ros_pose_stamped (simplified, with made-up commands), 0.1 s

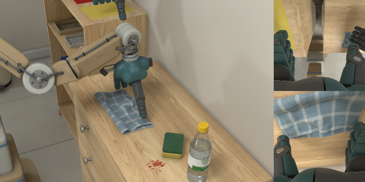R 605 -392 56, 10 2 -99, 13 99 3, 156, tips 0 -102 178, 43 98 181, 14 98 181, -14 98 181, -43 98 181. L 657 -68 288, 0 0 -100, 1 -100 0, 156, tips 0 97 180, 43 -93 183, 14 -93 183, -14 -93 183, -43 -93 183. Camera 91 -1513 940, 35 74 -57, 91 -42 0
right_pose: {position: {x: 0.6055, y: -0.3916, z: 0.0560}, orientation: {x: 0.067, y: 0.996, z: 0.014, w: 0.049}}
right_gripper: {position: 0.1564}
right_thumb: {thumb_x: 0.0000, thumb_y: -0.1017, thumb_z: 0.1775}
right_index: {index_x: 0.0427, index_y: 0.0976, index_z: 0.1811}
right_middle: {middle_x: 0.0142, middle_y: 0.0976, middle_z: 0.1811}
right_ring: {ring_x: -0.0142, ring_y: 0.0976, ring_z: 0.1811}
right_little: {little_x: -0.0427, little_y: 0.0976, little_z: 0.1811}
left_pose: {position: {x: 0.6572, y: -0.0679, z: 0.2881}, orientation: {x: -1.000, y: -0.003, z: -0.001, w: 0.000}}
left_gripper: {position: 0.1564}
left_thumb: {thumb_x: 0.0000, thumb_y: 0.0966, thumb_z: 0.1802}
left_index: {index_x: 0.0427, index_y: -0.0934, index_z: 0.1834}
left_middle: {middle_x: 0.0142, middle_y: -0.0934, middle_z: 0.1834}
left_ring: {ring_x: -0.0142, ring_y: -0.0934, ring_z: 0.1834}
left_little: {little_x: -0.0427, little_y: -0.0934, little_z: 0.1834}

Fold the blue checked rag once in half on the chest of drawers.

right_pose: {position: {x: 0.6026, y: -0.3915, z: 0.0600}, orientation: {x: 0.067, y: 0.997, z: 0.015, w: 0.047}}
right_thumb: {thumb_x: 0.0000, thumb_y: -0.0987, thumb_z: 0.1789}
right_index: {index_x: 0.0427, index_y: 0.0953, index_z: 0.1828}
right_middle: {middle_x: 0.0142, middle_y: 0.0953, middle_z: 0.1828}
right_ring: {ring_x: -0.0142, ring_y: 0.0953, ring_z: 0.1828}
right_little: {little_x: -0.0427, little_y: 0.0953, little_z: 0.1828}
left_pose: {position: {x: 0.6577, y: -0.0680, z: 0.2880}, orientation: {x: -1.000, y: -0.003, z: -0.001, w: 0.000}}
